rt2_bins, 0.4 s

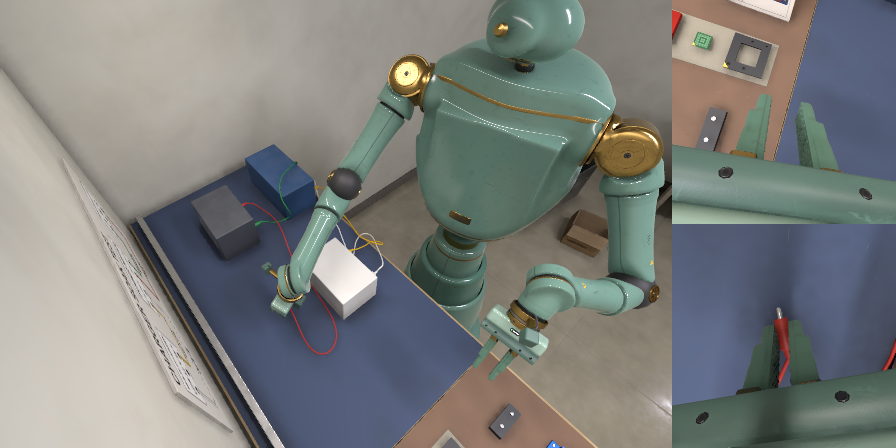R 564 -310 830, 4 -30 -95, -99 -16 1, 10. L 486 206 1015, 63 -11 -76, -17 -99 1, 24. Base. Camera 841 116 1778, -50 -39 -77, -58 81 -3

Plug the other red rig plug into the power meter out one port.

0 94 88 177 128 128 153 254 128 128 128 128 128 128 199 128 128 128
